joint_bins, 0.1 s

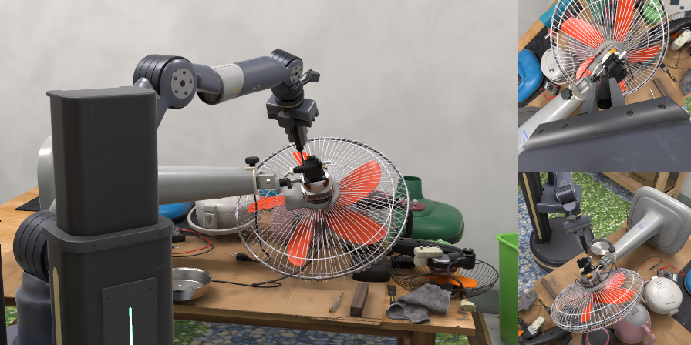R joints 78 48 36 16 63 164, 259 -683 371, 36 -48 -80, -88 -45 -12, 21. Torso joints 321. Camera -1120 416 683, 79 -57 -22, -58 -82 1

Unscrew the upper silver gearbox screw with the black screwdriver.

128 128 128 128 128 129 1 128
